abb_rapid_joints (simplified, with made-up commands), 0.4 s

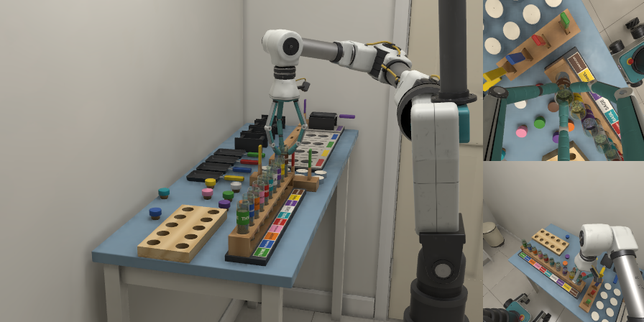R joints 122 76 -101 112 -79 101 103, 426 -334 987, 0 0 -100, -42 91 0, 22, tips 0 -16 198, 15 9 199, -15 9 199. Torso joints 273. Base. Camera 96 1334 1467, 25 -92 -29, -97 -26 0
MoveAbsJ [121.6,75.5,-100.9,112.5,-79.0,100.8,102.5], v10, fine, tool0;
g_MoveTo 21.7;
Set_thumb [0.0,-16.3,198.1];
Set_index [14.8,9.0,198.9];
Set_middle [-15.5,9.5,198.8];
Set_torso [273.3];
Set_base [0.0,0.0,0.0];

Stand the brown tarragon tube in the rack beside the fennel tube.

MoveAbsJ [119.9,76.2,-101.4,113.4,-80.4,98.8,102.6], v50, fine, tool0;
g_MoveTo 7.1;
Set_thumb [0.0,-4.2,194.1];
Set_index [-6.2,-2.0,189.9];
Set_middle [5.5,-1.5,189.8];
Set_base [0.0,-0.1,0.0];
